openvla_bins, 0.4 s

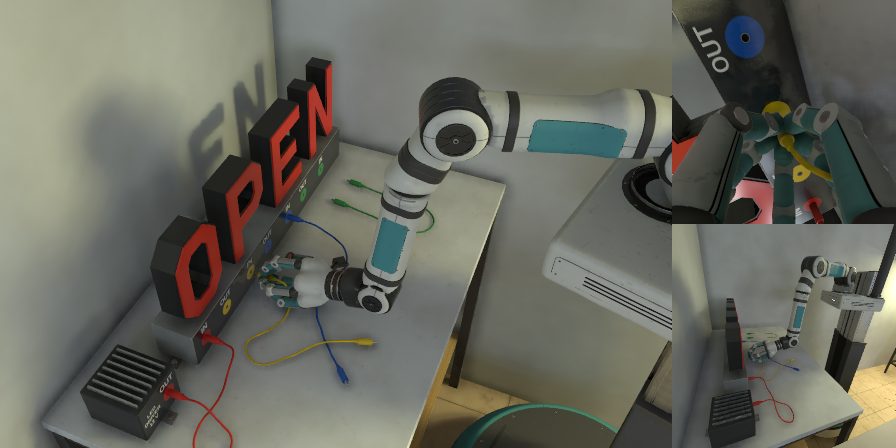R -141 109 1427, -88 -7 46, -29 85 -44, 7, tips 0 -12 144, 11 -5 143, 6 10 143, -7 9 143, -11 -4 143. Base. Camera 1117, 0 -72 -70

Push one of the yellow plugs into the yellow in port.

119 125 131 128 128 128 0 128 125 130 132 127 131 130 131 132 126 131 132 124 127 131 128 128 128
